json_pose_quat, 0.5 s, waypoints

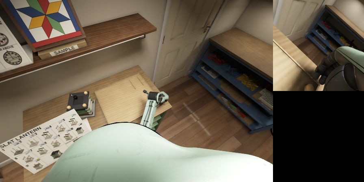R 477 -361 62, 0 1 -100, 34 -94 -1, 26, tips 19 34 148, 31 78 150, 8 79 150, -13 49 80. Base. Camera 97 -23 936, 52 -18 -83, -33 -95 0
{"arm": {"position": [0.477, -0.361, 0.062], "rotation": [0.004, -0.985, -0.174, 0.001], "gripper": 0.026, "thumb": [0.019, 0.034, 0.148], "index": [0.031, 0.078, 0.150], "middle": [0.008, 0.079, 0.150], "ring": [-0.013, 0.049, 0.080]}, "base": [0.000, 0.000, 0.000]}

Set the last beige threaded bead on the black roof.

{"arm": {"position": [0.480, -0.360, 0.029], "rotation": [0.000, -0.985, -0.174, -0.002], "gripper": 0.025, "thumb": [0.019, 0.033, 0.148], "middle": [0.009, 0.078, 0.149], "ring": [-0.014, 0.049, 0.080]}}
